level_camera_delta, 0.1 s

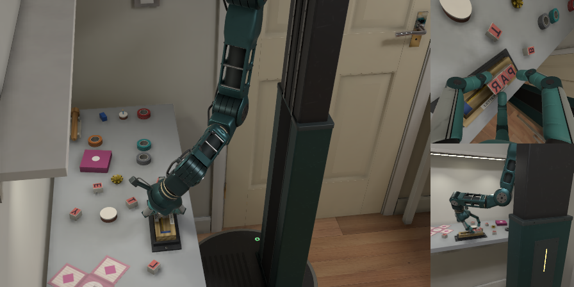R -112 1198 1218, -10 82 56, 80 -27 54, 49, tips 0 -31 153, 32 19 152, -25 15 153. Base. Camera 1258, 2 62 78, 100 -3 0

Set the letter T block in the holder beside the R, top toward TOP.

R498484501492503503504t500497499i499499500m496502499 B500500500
